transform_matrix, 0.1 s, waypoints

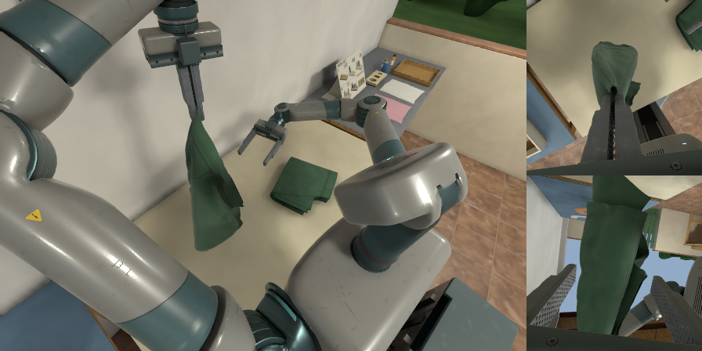R 552 -140 335, -36 91 -18, -93 -37 0, 98. L 479 82 648, -4 1 -100, -17 -99 0, 3. Base. Camera 58 263 955, 48 -45 -75, -64 -77 5
right matrix: 0.062 -0.930 -0.363 0.552 -0.166 -0.368 0.915 -0.140 -0.984 0.003 -0.177 0.335; gripper: 0.098
left matrix: 0.985 -0.170 -0.038 0.479 -0.170 -0.985 0.007 0.082 -0.039 0.000 -0.999 0.648; gripper: 0.003
base: 0.000 0.000 0.000

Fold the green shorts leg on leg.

right matrix: 0.062 -0.931 -0.360 0.552 -0.166 -0.366 0.916 -0.141 -0.984 0.003 -0.177 0.336
left matrix: 0.986 -0.160 -0.041 0.479 -0.160 -0.987 0.006 0.081 -0.041 0.001 -0.999 0.649; gripper: 0.000
